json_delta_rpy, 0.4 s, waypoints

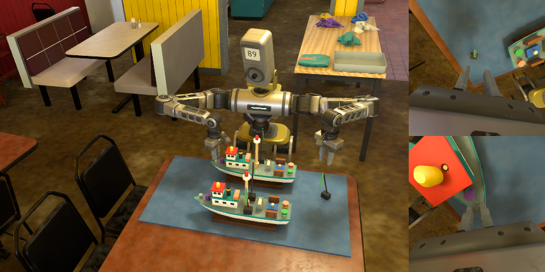R 301 -183 124, 0 0 -100, 95 -31 0, 16. L 385 327 235, 0 0 -100, -64 -77 0, 31. Base. Camera 1723 229 1212, -80 -26 -55, -27 96 -6

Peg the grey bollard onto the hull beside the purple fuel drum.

{"right": {"position": {"x": 0.1, "y": -0.2, "z": -0.1}, "grip": 0.00}, "left": {"position": {"x": 2.2, "y": 10.7, "z": -27.9}, "rotation": {"roll": 0.1, "pitch": -0.5, "yaw": 2.5}}, "base": {"forward": -0.1, "left": 0.0, "turn_left": 0.0}}
